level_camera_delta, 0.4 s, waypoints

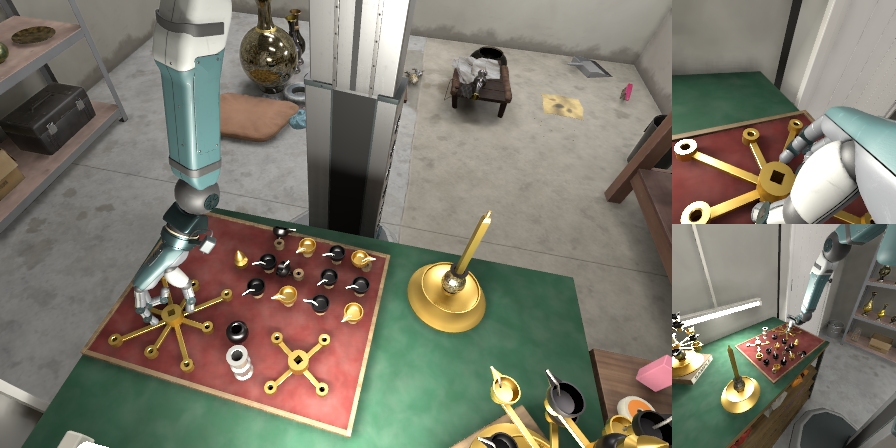R -288 669 329, 18 90 -40, -91 0 -41, 32, tips 15 14 124, 15 79 125, 6 44 74. Base. Camera 700, 3 77 64, 100 -3 0

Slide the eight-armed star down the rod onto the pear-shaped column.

R500500500500500500489t500508500i500492500m500500499 B500500500
